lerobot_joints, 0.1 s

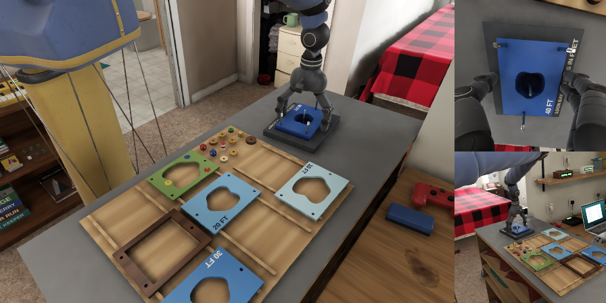R joints 98 3 -121 80 -60 13 -1, 816 108 912, -1 1 -100, -98 20 1, 128, tips 0 -76 177, 15 75 178, -15 74 179. Torso joints 805. Camera 953 -728 1438, -35 69 -63, 91 42 -4
{"j1.pos": 97.5, "j2.pos": 3.3, "j3.pos": -121.2, "j4.pos": 79.6, "j5.pos": -60.4, "j6.pos": 12.8, "j7.pos": -0.9, "grip.pos": 84, "thumb_x.pos": 0.0, "thumb_y.pos": -75.9, "thumb_z.pos": 176.8, "index_x.pos": 15.2, "index_y.pos": 74.5, "index_z.pos": 178.4, "middle_x.pos": -15.2, "middle_y.pos": 74.4, "middle_z.pos": 178.7, "t1.pos": 805.5}

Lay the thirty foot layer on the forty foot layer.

{"j1.pos": 98.0, "j2.pos": 3.4, "j3.pos": -120.9, "j4.pos": 80.0, "j5.pos": -60.8, "j6.pos": 13.0, "j7.pos": -0.8, "grip.pos": 84, "thumb_x.pos": 0.0, "thumb_y.pos": -75.9, "thumb_z.pos": 176.9, "index_x.pos": 15.2, "index_y.pos": 74.8, "index_z.pos": 178.3, "middle_x.pos": -15.2, "middle_y.pos": 74.6, "middle_z.pos": 178.5, "t1.pos": 805.6}
